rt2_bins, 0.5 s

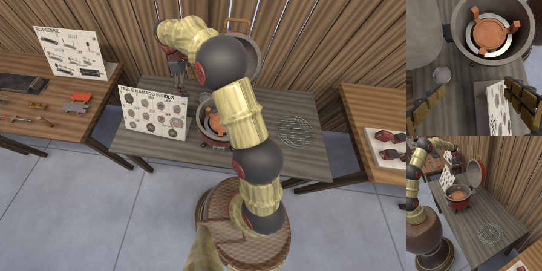R 648 222 317, -10 -28 -95, -95 32 0, 126. Base. Camera 41 191 939, 45 -3 -89, -6 -100 0

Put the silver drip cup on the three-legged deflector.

0 202 164 118 109 134 183 11 128 128 128
